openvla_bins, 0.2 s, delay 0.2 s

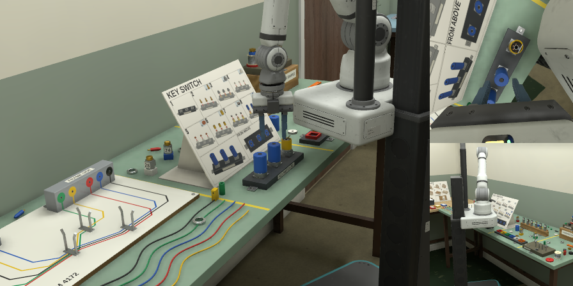R 167 -24 1652, 6 93 35, 100 -5 -5, 48. Base. Camera 683, -6 -93 -35

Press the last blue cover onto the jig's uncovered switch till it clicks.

128 128 128 128 128 128 112 123 128 128
